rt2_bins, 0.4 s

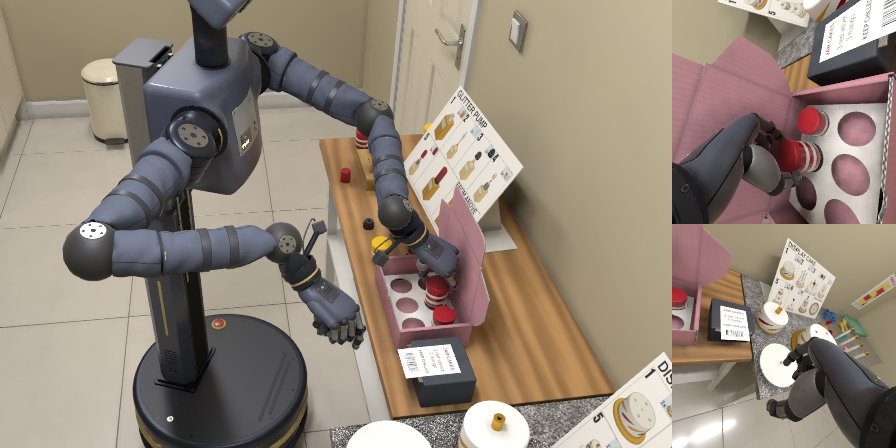R 441 -420 201, 5 -2 -100, 96 -26 5, 38, tips 15 10 124, 14 83 125, 7 44 74, -10 40 66, -21 39 60. L 606 -104 95, 12 32 -94, -94 33 0, 30, tips 18 -16 124, 17 -75 125, 6 -45 62, -10 -43 56, -22 -42 51. Base. Camera 610 -1308 1187, -16 77 -62, 97 23 4

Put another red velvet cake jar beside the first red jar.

0 128 128 128 128 128 128 154 128 128 128 128 128 128 128 128 128 128 128 128 128 128 128 130 130 123 128 128 128 216 128 128 128 128 128 128 128 128 128 128 128 128 128 128 128 128 128 128
